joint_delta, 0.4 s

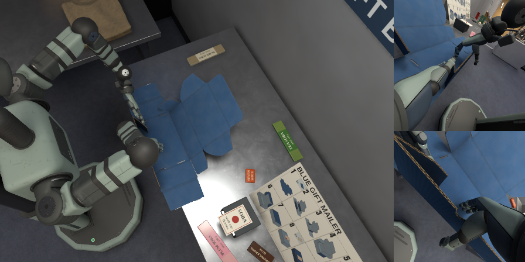R joints 112 0 48 118 52 16 23, 380 -33 829, -29 1 -96, 96 -4 -29, 81, tips 13 -6 103, 18 89 104, 3 90 105, -10 91 102. L joints 106 24 -3 99 -52 -36 -14, 342 124 864, -76 -53 -37, -64 69 34, 24, tips 47 -87 62, 23 -121 80, 3 -126 89, -14 -119 85. Torso joints 731. Base. Camera 338 -502 2097, 20 33 -92, 90 -43 4

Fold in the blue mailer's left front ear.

R486503494483488486480500t502501501m501513498r500500500 L500515500488497490509499t499500501i500501501m501497496r500498497 T499 B500500500
